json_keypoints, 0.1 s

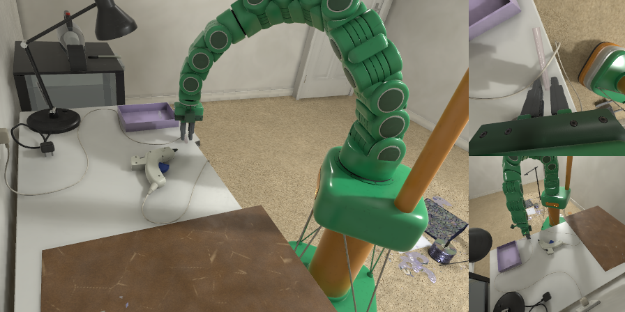R 654 -1 786, 0 0 -100, -85 -53 0, 17. Camera 265 943 1388, 18 -82 -54, -94 -30 15
{"arm": {"points": [653.9, -0.8, 906.5, 669.6, 8.3, 786.4, 638.5, -11.2, 786.5]}}

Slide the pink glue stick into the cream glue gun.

{"arm": {"points": [651.7, 2.2, 903.2, 667.8, 11.7, 783.3, 636.4, -7.5, 783.2]}}
